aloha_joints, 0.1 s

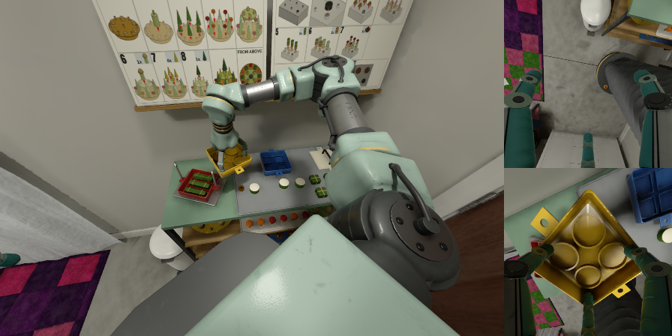R joints 102 49 -106 111 -125 95 25, 499 -267 188, 15 -8 -99, -98 -17 -14, 114, tips 0 -65 148, 56 36 148, -55 33 150. L joints 112 61 -86 124 -114 129 -60, 369 288 336, 0 0 -100, 19 -98 0, 142, tips 0 82 147, 71 -41 147, -71 -41 147. Torso joints 400. Base. Head -39 48. Camera 87 -50 633, 52 -42 -75, -63 -78 0
[1.951, 1.064, -1.501, 2.161, -1.994, 2.248, -1.041, 1.00, 0.000, 0.082, 0.147, 0.071, -0.041, 0.147, -0.071, -0.041, 0.147, 1.774, 0.857, -1.858, 1.944, -2.176, 1.666, 0.428, 0.80, 0.000, -0.065, 0.148, 0.056, 0.036, 0.148, -0.055, 0.033, 0.150, 0.400, 0.000, 0.000, 0.000, -0.683, 0.837]

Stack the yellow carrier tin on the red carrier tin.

[1.950, 1.064, -1.501, 2.160, -1.994, 2.247, -1.041, 1.00, 0.000, 0.082, 0.147, 0.071, -0.041, 0.147, -0.071, -0.041, 0.147, 1.792, 0.757, -1.851, 1.878, -2.095, 1.674, 0.249, 1.00, 0.000, -0.093, 0.139, 0.100, 0.054, 0.124, -0.099, 0.057, 0.124, 0.400, 0.000, 0.000, 0.000, -0.683, 0.837]
